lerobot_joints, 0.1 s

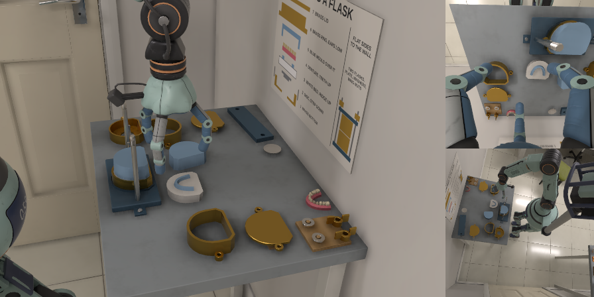R joints 11 12 126 3 35 -76, 358 -72 155, 0 1 -100, 48 88 1, 102, tips 0 -59 147, 51 30 146, -51 30 147. Torso joints 280. Base. Camera 245 -788 605, 24 82 -53, 96 -27 3
{"j1.pos": 11.4, "j2.pos": 11.8, "j3.pos": 125.7, "j4.pos": 3.4, "j5.pos": 35.2, "j6.pos": -75.6, "grip.pos": 72, "thumb_x.pos": 0.0, "thumb_y.pos": -58.8, "thumb_z.pos": 146.5, "index_x.pos": 51.3, "index_y.pos": 29.6, "index_z.pos": 146.3, "middle_x.pos": -51.4, "middle_y.pos": 29.5, "middle_z.pos": 146.8, "t1.pos": 280.2, "forward.pos": 0.0, "left.pos": 0.0, "turn_left.pos": 0.0}

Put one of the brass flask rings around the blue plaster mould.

{"j1.pos": 15.8, "j2.pos": 19.8, "j3.pos": 121.2, "j4.pos": 4.3, "j5.pos": 31.6, "j6.pos": -81.4, "grip.pos": 72, "thumb_x.pos": 0.0, "thumb_y.pos": -58.8, "thumb_z.pos": 146.6, "index_x.pos": 52.4, "index_y.pos": 30.3, "index_z.pos": 146.3, "middle_x.pos": -51.5, "middle_y.pos": 29.7, "middle_z.pos": 146.7, "t1.pos": 280.2, "forward.pos": -0.1, "left.pos": 0.0, "turn_left.pos": 0.0}
